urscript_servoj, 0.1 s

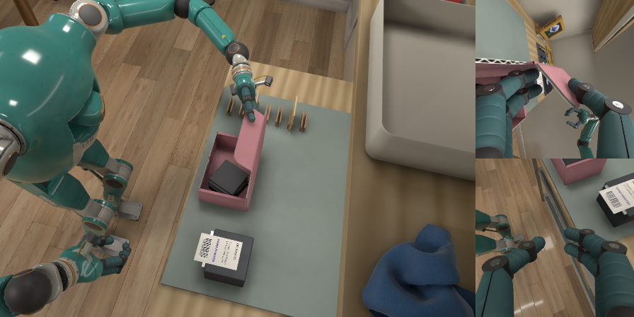R joints 1 77 43 116 121 -84 44, 376 -347 987, 23 65 -73, 94 -33 0, 24, tips 0 -21 145, 12 20 147, -12 20 147. L joints 80 68 -52 98 -34 22 -81, 619 61 1033, 40 -91 -13, -20 -23 95, 35, tips 0 26 146, 12 -28 147, -12 -24 147. Torso joints 407. Base. Camera 658 -561 1828, -6 53 -85, 97 22 7
servoj([0.0246, 1.3525, 0.7554, 2.0291, 2.1073, -1.4635, 0.7691]) # right
rq_move(206) # right
set_thumb([0.000, -0.021, 0.145]) # right
set_index([0.012, 0.020, 0.147]) # right
set_middle([-0.012, 0.020, 0.147]) # right
servoj([1.3911, 1.1845, -0.9058, 1.7097, -0.5940, 0.3823, -1.4119]) # left
rq_move(184) # left
set_thumb([0.000, 0.026, 0.146]) # left
set_index([0.012, -0.028, 0.147]) # left
set_middle([-0.012, -0.024, 0.147]) # left
set_torso([0.407])
set_base([0.000, 0.000, 0.0000])

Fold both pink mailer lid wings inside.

servoj([0.1198, 1.3897, 0.6269, 1.9740, 2.1629, -1.4025, 0.7210]) # right
set_thumb([0.000, -0.022, 0.146]) # right
servoj([1.3949, 1.1157, -0.8537, 1.5063, -0.4163, 0.6736, -1.3391]) # left
rq_move(186) # left
set_thumb([0.000, 0.025, 0.146]) # left
set_index([0.012, -0.026, 0.147]) # left
set_middle([-0.012, -0.025, 0.147]) # left
set_base([0.000, 0.000, 0.0001])
